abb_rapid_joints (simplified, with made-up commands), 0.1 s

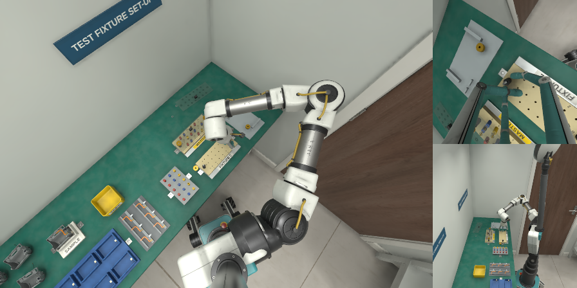R joints 122 48 -118 121 -97 89 133, 467 -247 41, 15 -34 -93, -43 82 -37, 41, tips 0 37 173, 19 11 200, -19 11 200. Torso joints 241. Base. Camera 152 -31 938, 33 -15 -93, -42 -91 0
MoveAbsJ [122.1,48.1,-118.3,121.5,-97.3,89.3,133.0], v10, fine, tool0;
g_MoveTo 41.0;
Set_thumb [0.0,37.2,172.9];
Set_index [18.8,11.1,200.0];
Set_middle [-18.7,11.1,199.7];
Set_torso [240.8];
Set_base [0.0,0.0,0.0];

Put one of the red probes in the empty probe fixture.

MoveAbsJ [124.3,47.1,-116.5,122.4,-93.3,90.4,132.9], v100, fine, tool0;
Set_thumb [0.0,37.3,172.9];
Set_index [18.8,11.5,199.9];
Set_middle [-19.2,10.5,199.7];
Set_base [0.0,0.1,0.0];
